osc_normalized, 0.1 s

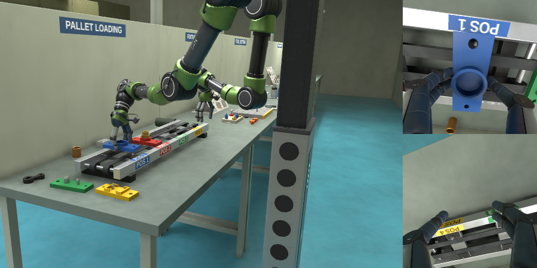R 398 -439 166, 0 0 -100, 21 98 0, 80, tips 0 -49 145, 12 48 147, -12 48 147. L 585 49 112, -1 -3 -100, -3 100 -3, 52, tips 0 34 145, 12 -35 146, -12 -35 146. Base. Camera -255 1230 525, 36 -90 -24, -92 -38 3

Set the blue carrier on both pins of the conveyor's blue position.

[0.000, 0.000, 0.000, 0.000, 0.000, 0.000, -0.27, 0.000, 0.000, 0.000, 0.000, 0.000, 0.000, 0.000, 0.000, 0.000, 0.000, 0.000, 0.000, 0.000, 0.000, 0.000, 0.40, 0.000, 0.000, 0.000, 0.000, 0.000, 0.000, 0.000, 0.000, 0.000, 0.000, 0.000, 0.000]
